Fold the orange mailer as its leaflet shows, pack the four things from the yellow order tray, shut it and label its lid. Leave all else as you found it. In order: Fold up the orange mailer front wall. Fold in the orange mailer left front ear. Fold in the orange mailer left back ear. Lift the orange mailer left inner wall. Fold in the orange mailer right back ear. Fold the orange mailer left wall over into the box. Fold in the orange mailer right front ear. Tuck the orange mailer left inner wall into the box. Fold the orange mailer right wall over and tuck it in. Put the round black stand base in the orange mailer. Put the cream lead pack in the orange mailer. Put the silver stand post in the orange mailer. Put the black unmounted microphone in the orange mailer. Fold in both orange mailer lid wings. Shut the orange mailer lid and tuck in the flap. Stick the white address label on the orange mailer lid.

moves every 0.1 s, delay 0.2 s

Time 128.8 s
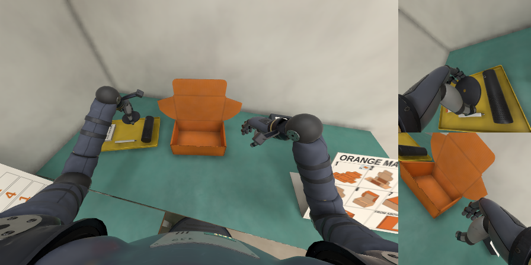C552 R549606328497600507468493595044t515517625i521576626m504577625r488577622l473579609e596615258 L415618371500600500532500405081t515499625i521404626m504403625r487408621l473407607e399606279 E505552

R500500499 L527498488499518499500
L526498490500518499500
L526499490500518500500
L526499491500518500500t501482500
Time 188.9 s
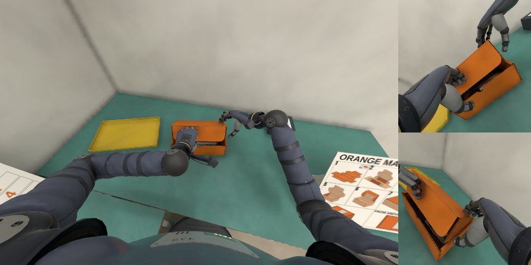C551 R531617351460591505458476588070t515503624i521588626m504590625r487591622l473591609e589617264 L494619331506592539485539409054t515488624i521418626m505421625r488418622l473416609e407602293 E505552

Lm499495501
hold
Lm500495501
hold
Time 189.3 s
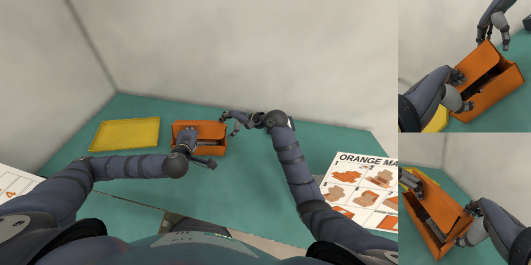C551 R531617351460591505458476588072t515503624i521590626m504590625r487591622l473591609e589617264 L494619332506591540484540410054t515488624i521418626m504420625r488418622l473416609e407602293 E505552

R500500502 Lm500495500
hold
R499501502 Lm500495500
hold
hold
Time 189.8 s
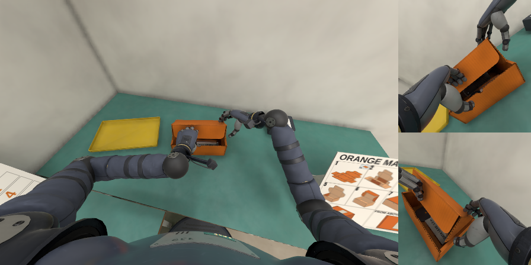C551 R531617352460591505458476588072t515503624i521590626m504590625r487591622l473591609e588617264 L494619332506591540485540410055t515488624i521418626m504418625r488418622l473416609e407602293 E505552

hold
R500502496t500499500i500501500m500501501r500501500l499502499 L499507500499500500500
R499504491t500498500i500502500m500502501r500502500l499503499 L499511498500500500500e496500496
R498506490m500502500 L500512497e497501497
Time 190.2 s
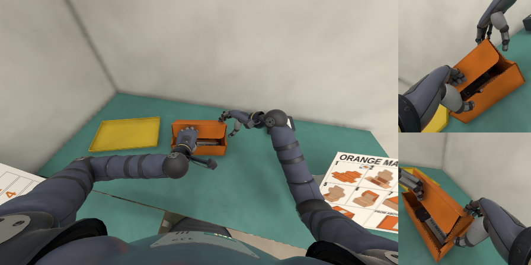C551 R530617351460591506458476588073t515503624i521592626m504591625r487591622l473591609e588617264 L493620331506591540485541410056t515488624i521418626m504417625r488418622l473416609e406602292 E505552

R497507489t500498500i501500500m500501500r500502500l500504498 L500512498m500498501
R497507489r500502500l500502499 L499512498
R497508489t500498500i501499500m501500500r500502500l500502499 L499511498
R497509489i500499500 L499512499
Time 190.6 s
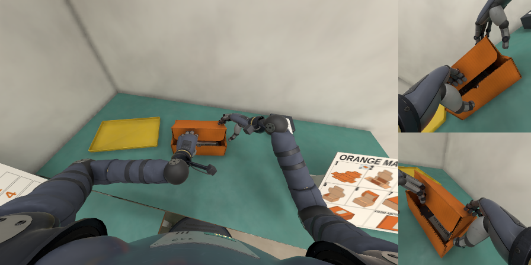C551 R530619347460591506459476588079t515501624i521595625m503596625r487593622l473592608e589619259 L493625329506591541485541410055t515488624i521418626m504418626r488418622l473416609e406603290 E505552

R497510489t500498500i500499500m502499500r500502500l499504498 L499511499
R497510489499499501500m501497500 L499507501m500495500
R497509489499499501500m501495500 L498501500499500500500t500501500l500499500
R498507491i500497501m501493501r501499500 L491493490497502500500m499494500r500499500
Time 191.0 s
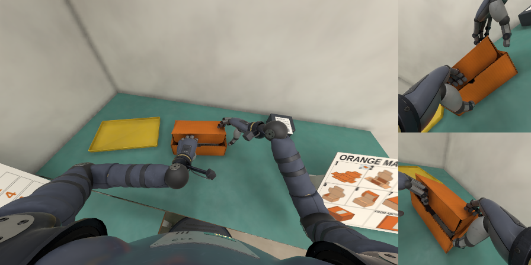C551 R529622343459591507459475588085t515499624i521597625m504600625r486597621l473593608e589620254 L493630328506591540484541410054t515488624i521418626m504420626r488418622l473416609e405605288 E505552

R498507493498499501500t500498500i500498501m501493501r502499500l499505498 L483487482494503501500t500502500i500499500m499491500r500498500l500498500
R496509490498499503500m501492501 L477484487489505503500l500499500e476479502
R495511486498500504500t500496500i500502500m501495501r501501501l499506497 L475483495484507504500t500502500i500497500m500498500r500498500l500498500e472469506
R493511486497504499500i500503500 L475483500483508505500t500502500i500498500m501502500r500498500e471465506
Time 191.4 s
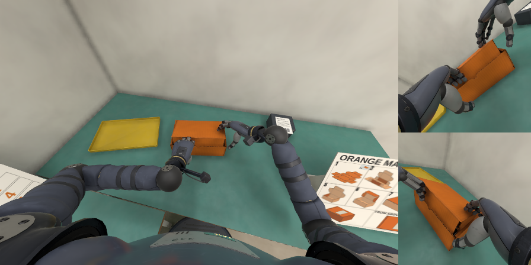C551 R529624340457590507460474588085t514497624i521596625m504600625r488598621l472596607e590621250 L487626322506595531479532408060t515489624i521417626m503413626r488416622l472414609e398600287 E505552

R491509488495509494500t501497500i500504500m500497501r500503501l500503498 L475484501483509505500t500503500i500497500m501501500r500497500
R489506489494511491500m500498501r500502500 L474484503485510504500m500501500l500499500
R489505490495512490500t500497500i500503500m499500501r500503500l499505497 L472485507487511503500t500503500i500497500m500498500r500497500
R490505491495513490500t500498500m499500500 L469489518492514501500
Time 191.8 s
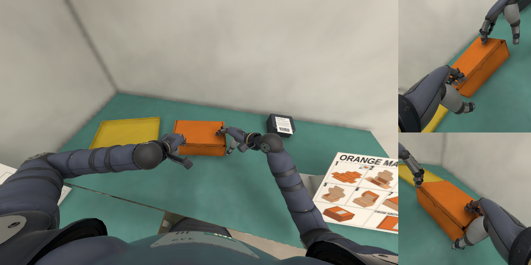C552 R525627334463593507469481593091t515493624i521600625m505599626r488601622l473597606e585624246 L476619321501600507465507407063t515492624i521414626m504414626r488414622l472412609e386585288 E505552

R491505492495512491500m499500500 L470493526498516499500t500502500
R494503495496507494500m499499500r499500500 L480496519501510499500
R498502498498502498500
hold
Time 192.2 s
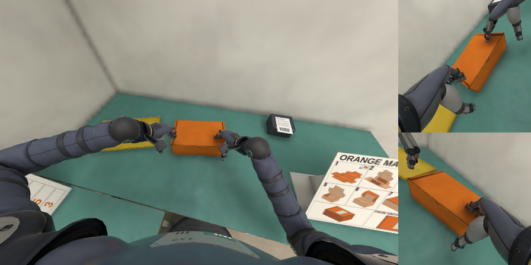C551 R522629331476597506483489598096t515491624i521602625m504602625r488603622l473598606e578627247 L464615329501600501447502415067t515494624i521412626m504412626r488412622l472411609e375573280 E505552

Rm500498500 L502500500500500500500
hold
R501499501t500504500i500497500m500495500r500497500l500499500 L498500502500501500500t500504500i500495500m500496500r500495500l500497499
R504488501t500505500r500496500 L490499509500505499500t500506500i500493500m500494500r500493500l500495499
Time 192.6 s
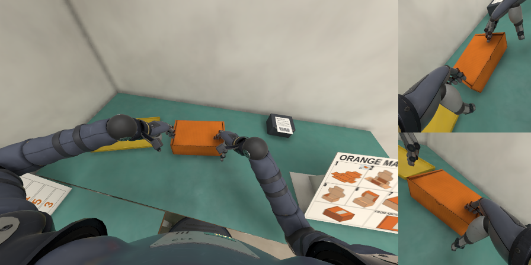C552 R522629331476597506483489598096t515491624i521602625m504603625r487603622l473598605e577627247 L464615330501600501447502415067t515494624i521412626m504412626r488412622l472411609e374573280 E505552

R510475501t500508500i500493500m500492500r500493500l500497501 L483497517501509499500
R522467499500501500500t500512500i500489500m500488500r500489500l499492502 L479497520501511499500l500497499
R534466498501503499500t500512500i500489500m500488500r500489500l499487502 L479497520501512499500l500497499
R542476501502509496500t500512500i500490500m500488500r500489500l499489500 L479496520501512499500
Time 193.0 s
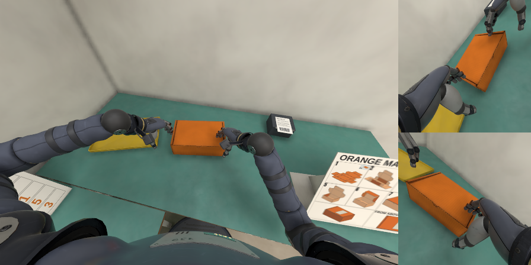C552 R527620331476597506484490598077t515501624i521594626m504593625r487595622l473590609e580625252 L458614336502600502437503422079t515500624i521406626m504406626r487405622l472406608e371568276 E505552

R545488506503514494500t500511500i500490500m500488500r500489500 L480496520501512499500
R543497509504517494500t500511500i500489500m500488500r500489500l500492499 L479497520501512499500
R540502510504518494500t500510500i500489500m500488500r500488500l500495500 L479497521501512499500
R537505510505517493500t500509500i500488500m500493500r500488500l500494500 L479496521501512499500
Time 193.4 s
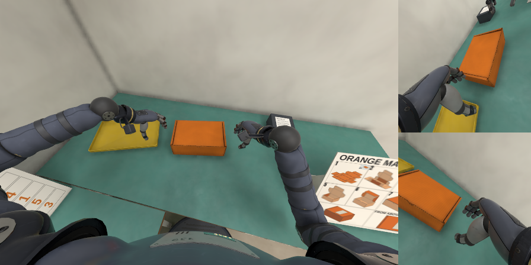C552 R546613333485598514502486599048t515515625i521580626m504577625r487580622l473578609e587622251 L449613345504600503424505435080t515500624i521406626m504406626r487405622l472404607e369565274 E505552

R536507510506516492500t500508500i500494500m500495500r500494499l500495500 L481497519501511499500
R535508510508516492500t500503500i500494500m500497500r500495499 L488498511501507500500
R534509509509515492500t500499500i500498500m500499500l500498500
R532510508511513492500t500504499i500495499m500498500r500498500
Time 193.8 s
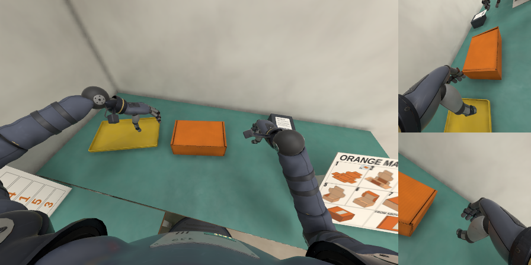C552 R563616338500597525524475594029t515525625i521569626m504569625r487570621l473570609e589622245 L441612353506600503416507447080t515500624i521406626m504406626r487405622l472404607e370565276 E505552

R530512507512512491500t500502500i500499500
R528513507513511491500t500504499i500498499
R527513507514510491500t500500501i500501500
R525513507515509491500i500501500
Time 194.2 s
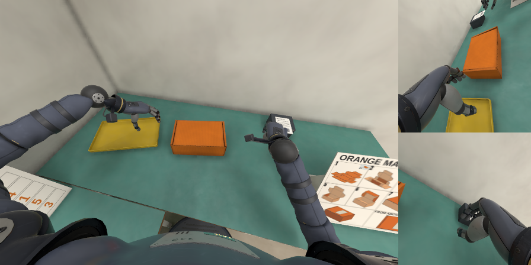C552 R578621342518590540537456582025t515527624i521566625m504567625r487568621l473570609e589624236 L441611353506600504415507447080t515500624i521406626m504406626r487405622l472404607e370565276 E505552

R524514506515509491500t500499500
R524514506515508490500
R524514506515508490500
R523515506515508490500e482505494
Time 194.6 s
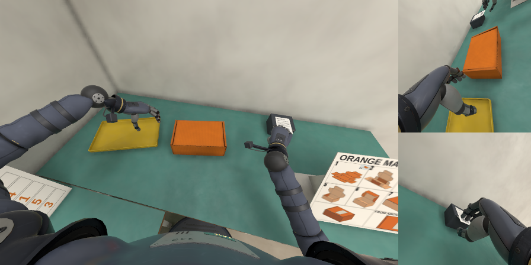C552 R590626346536575555539434565025t515527624i521567625m504567625r487568621l473570609e583626227 L441612353506600504415507447080t515500624i521406626m504406626r487405622l472404607e370565276 E505552

R524515507515508490500e486504500
R524514507515508490500e490503506
R522513507514507491500
R513508504509504494500
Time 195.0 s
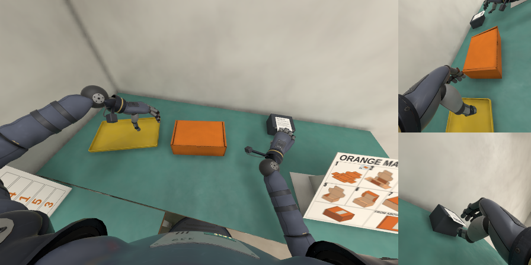C552 R601632349553555564534417543026t515526624i521567625m504567625r487568621l473570609e577628227 L441612353506600504415507447080t515500624i521406626m504406626r487405622l472404607e370566276 E505552

hold
hold
hold
hold
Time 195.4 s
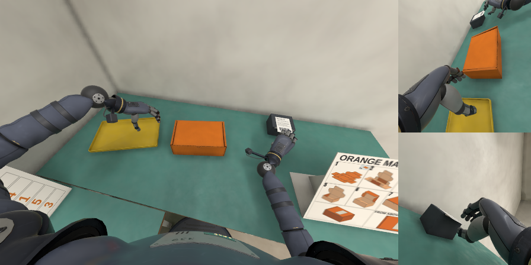C552 R604634350558547566531412535026t515526624i521567625m504567625r487568621l473570609e577628229 L441612353506600504415507447080t515500624i521406626m504406626r487405622l472404607e370566276 E505552

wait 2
R501499499
hold
R500500499
hold
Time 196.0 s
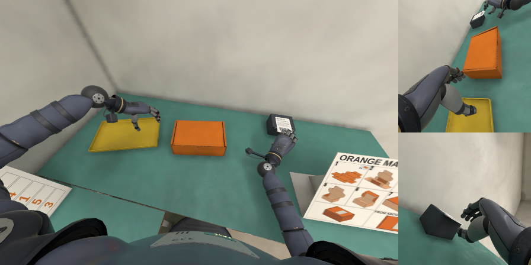C552 R604634350558547566531412536026t515526624i521567625m504567625r487568621l473570609e578628229 L441612353506600504415507447080t515500624i521406626m504406626r487405622l472404607e370566276 E505552

R500500500
R504501505i500499500r500496500l500496500
R512504514t500505499i500497499m500498499
R518504520t500503500i500497500m500497500r500498500l500497500
R519502522t500502500i500499500m500499500r500499500
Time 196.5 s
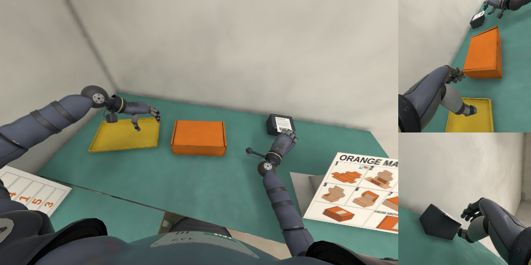C551 R607635353558547566531412535024t515527624i521566625m504567625r487565621l472567609e579628232 L441612353506600504415507447080t515500624i521406626m504406626r487405622l472404607e371566276 E505552

R516501518t500503500i500498500m500499500
R510500511t500499500i501500500
R505499505t500503500i500498500m500498500
Rt500500501i500499500
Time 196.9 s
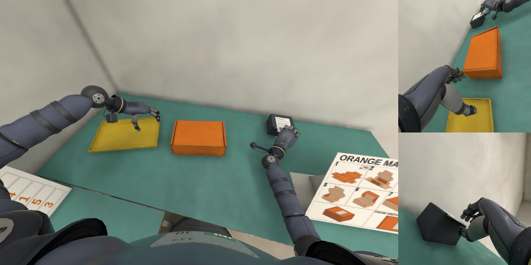C552 R613635360558547566531412535019t515530624i521564625m504565625r487564621l472566609e581627239 L441612353506600504415507447080t515500624i521406626m504406626r487405622l472404607e370566276 E505552

Rt500503500m499500500r500495500l500495500
Rt500502500i500498500m500497500r500497500l500497500
R500499500t500505500i500496500m500495500r500495500l500495500
Rr500495500l500495500
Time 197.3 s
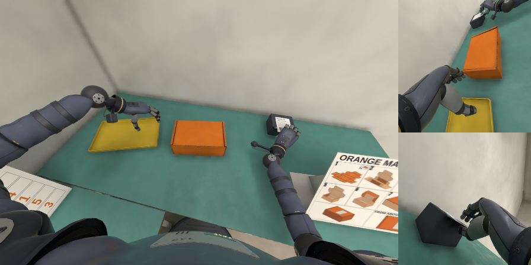C552 R614635361558547566531412536016t515532624i521562625m504563625r487561621l472563609e581627239 L441612353506600504415507447080t515500624i521406626m504406626r487405622l472404607e370566276 E505552

R500499500t500504500i500496500m500495500l500495500
R500498500t500504500i500496500m500495500r500495500l500495500
Rt500504500i500496500m500495500r500495500l500495500
Rt500504500i500495500m500495500r500495500l500495500
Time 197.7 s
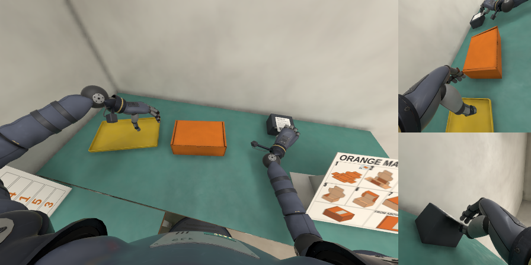C552 R614635361558547566531412535005t515537624i521558625m504556625r487556621l472557609e581627239 L441612353506600504415507447080t515500624i521406626m504406626r487405622l472404607e370566276 E505552

Rt500505500i500495500m500496500
Rt500501500m500499500r500499500
Rt500506498i500499499m500499499r501498499l500498500
Rt500508497m500498498
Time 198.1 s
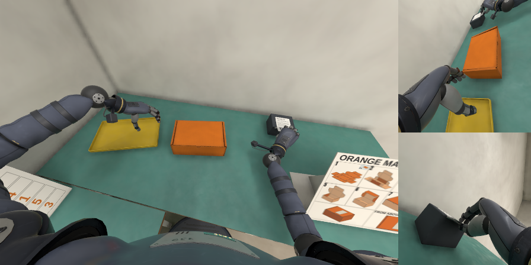C551 R614634361558547566531412535000t515538625i521553626m504554626r487553622l472553609e582627239 L441612353506600504415507447080t515500624i521406626m504406626r487405622l472404607e371566276 E505552

R500494500t500509497i500498499m500496498l500497500
R499483498m500496499
R497475496i499495499
R495473495t500506499
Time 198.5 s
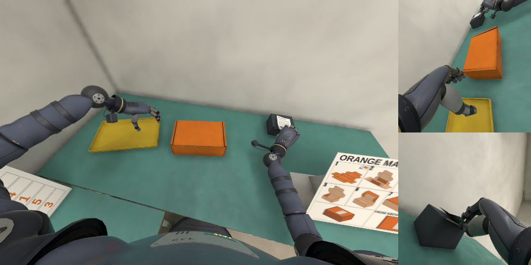C552 R614631360558547566531412535000t515541624i521554625m504552625r488551621l472550609e581627239 L441612353506600504415507447080t515500624i521406626m504406626r487405622l472404607e370566276 E505552

R494473494
R494474493
R493475491
R491476490
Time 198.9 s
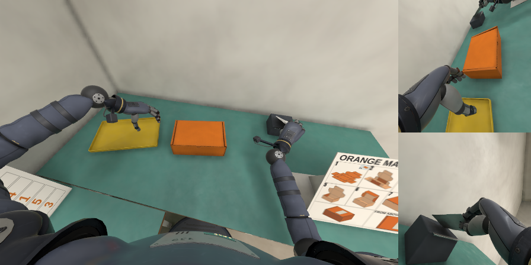C552 R611619358558547566531412536000t515541625i521553626m504552626r488551621l472549609e580627237 L441612353506600504415507447080t515500624i521406626m504406626r487405622l472404607e370566276 E505552

R491476490
R491476489
R493482492
R497492496
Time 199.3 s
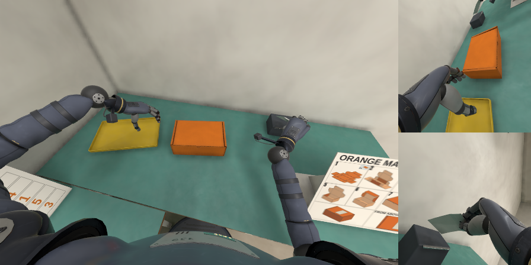C552 R607609353558547566531412536000t515541625i521553626m504552626r488551621l472549609e579628234 L441612353506600504415507447080t515500624i521406626m504406626r487405622l472404607e370566276 E505552

hold
hold
hold
R476499499500498498500
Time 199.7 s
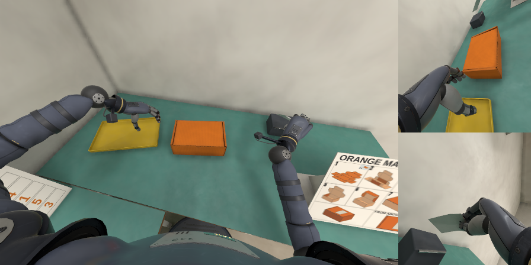C552 R607607352558547566531412536000t515541625i521553626m504552626r488551621l472549609e579628234 L441612353506600504415507447080t515500624i521406626m504406626r487405622l472404607e370566276 E505552

R453499497500497496500e483505497
R444500496499496495500
R445500497499496495500e487503500
R446500497499496495500e496501504
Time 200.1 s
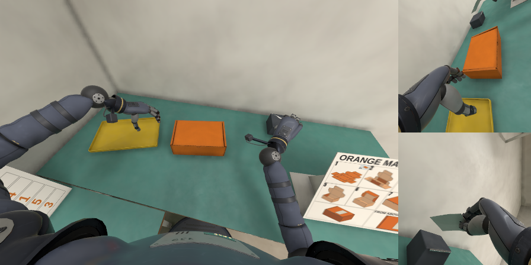C552 R590606351558545568525411537000t515541625i521553626m504552626r488551621l472549609e573629233 L441612353506600504415507447080t515500624i521406626m504406626r487405622l472404607e370566276 E505552

R446500497499495495500e502500509
R446500497499495495500e497500510
R446500497499496495500e495500513
R445500497499496496500e496499518
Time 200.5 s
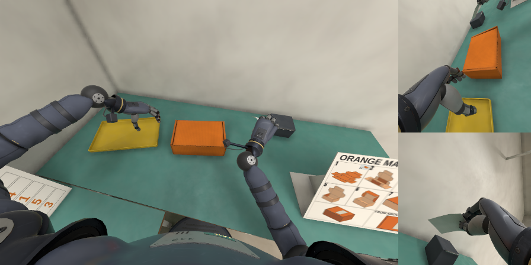C552 R566606350557541571515410540000t515541625i521553626m504552626r488551621l472549609e571630236 L441611353505600504415507447080t515500624i521406626m504406626r487405622l472404607e370565276 E505552

R446500497499495496500e499498524
R447500497499496495500e493498523
R447501496499496495500e480500517
R445500496499495495500e472501511
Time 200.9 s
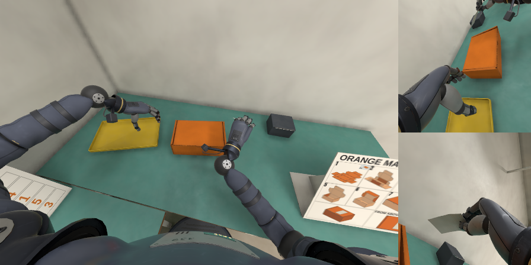C552 R542606349555538574506409542000t515541625i521553626m504552626r488551621l472549609e568629245 L441612353505600504415507447080t515500624i521406626m504406626r487405622l472404607e370565276 E505552

R445500496499495495500
R446500497499496495500
R448503497499496496500e471497510 L504500501
R458516497501496497500e485495516 L523502504500505501500
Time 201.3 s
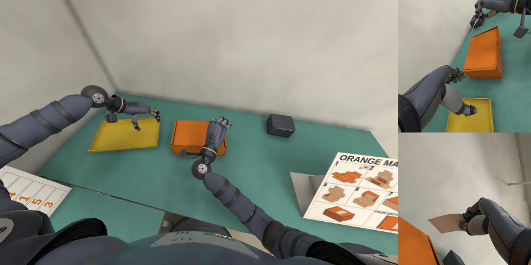C552 R518606347553535577497410543000t515541625i521553626m504552626r488551621l472549609e555629250 L441612353506600504415507447080t515500624i521406626m504406626r487405622l472404607e371565276 E505552

R470529498503497497500e497495518 L544504507500511503500
R486529499e503496515 L554504510501513504500e529512539
R497522499499499500500e503498506 L556503510501513503500
R501519498497500501500e502501499 L555503508501513503500
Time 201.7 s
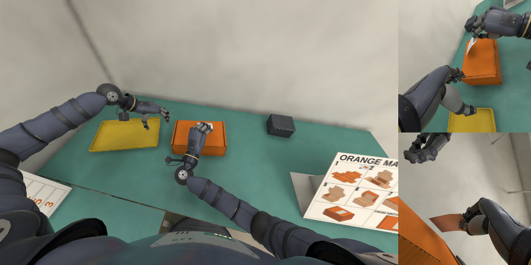C552 R503615346552530580491409540000t515541625i521553626m504552626r488551621l472549609e551627256 L457613355503600503409504458080t515500624i521406626m504406626r487405622l472404607e379570288 E505552

R500518497496500501500e500502496 L553503507501513503500
R500516498494500500500 L553504508501512503500
R500515500490500500500 L551507507501512503500
R501511501487500501500 L540521499501509502500
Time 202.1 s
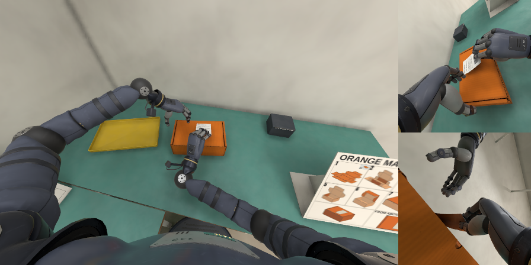C552 R503623345552535578491411546000t515541625i521553626m504552626r488551621l472549609e551628255 L481615359499600504403500477080t515500624i521406626m504406626r487405622l472404607e397574304 E505552

R500506501487500501500e500500500 L525531491501506501500
R499502500492499500500e502499503 L510529491
R499500500 L501519496501501500500
L500515498
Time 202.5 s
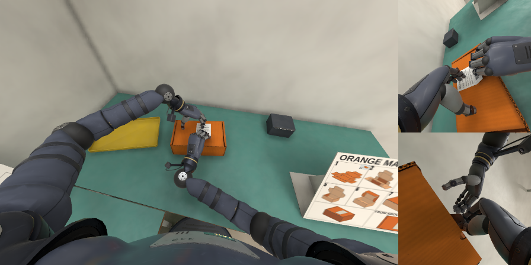C552 R503627346551548571492420560000t515541625i521553626m504552626r488551621l472549609e551628255 L493625357497600505401497487080t515500624i521405626m504406626r487405622l472404607e406579308 E505552

L500513499
L499513499m500498500
Rt500504498i500497499m500499499 L498513499
R500498501t500501500i500499500 Li500499499m500497500
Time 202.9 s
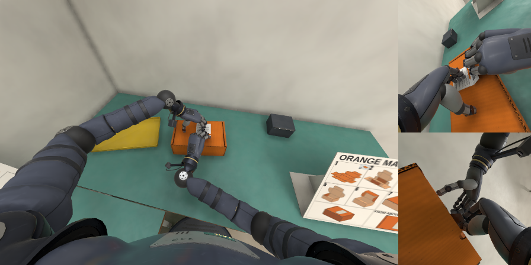C551 R503627346551548571491420560000t516541625i521553626m504552626r488551621l472549609e551628255 L493628357499600507401500487079t515500624i521406626m504408625r487405622l472404607e406581307 E505552

R500497501t500499500i500501500m500501500r500501500l500501500 L499512499m500497501
R500497501t500498500i500502500m500503500r500503500l500503500 Lm500497501
R500497502t499500500i500501500m500501501r500501500l500501500 Lm500496501
R500497502500501500500t499500499i500502500m500502500r500502500l500502500
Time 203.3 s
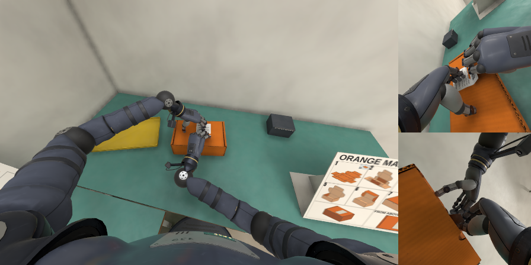C551 R503626346551548572491420560000t517538625i521554626m504553625r488552621l472550609e551628255 L493628357500600507401501488079t515500624i521406625m504408624r487405622l472404607e406581307 E505552

R500497501t499496499i500506500m500506500r500506500l500508500 Li500499501m500495502
Rt498493499i500507500m500508500r500509500l500513500
Rt498494498m500506500l500510500 Lm500494502
Rt497497498l500506500
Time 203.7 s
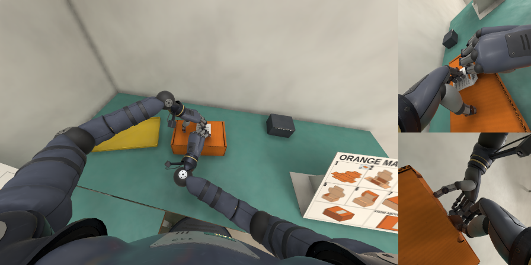C551 R504626346552548571492420560011t517532625i521559626m504559625r488558621l472558609e551628256 L493628357500600507401501488079t515500624i521406626m504407625r487405622l472404607e406581307 E505552

hold
R500499500t496500499i500501500m500501500r500502500l500502500 Lm500493502
R500499499
R500498497499500500500i500502500m500502500l500502500
